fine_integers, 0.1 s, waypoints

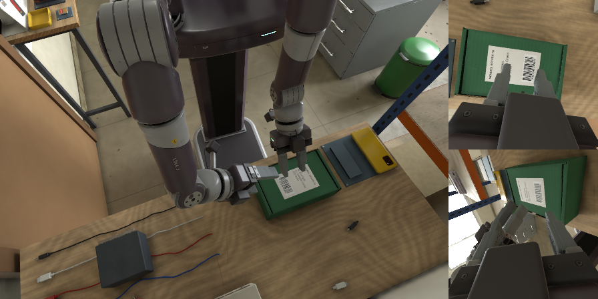R 475 -48 1014, -6 78 -62, 5 -62 -79, 70. L 448 57 958, 56 1 -83, 4 -100 1, 41. Base. Camera 663 -179 1629, -44 9 -90, 27 96 -3
47472,-4839,101427,-22347,-876,373,7034,44771,5741,95810,-30007,-564,-9145,4052,0,0,0

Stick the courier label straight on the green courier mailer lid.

47494,-4879,101405,-22315,-866,363,7034,41474,8763,98810,-30388,226,-8276,6054,12,2,0
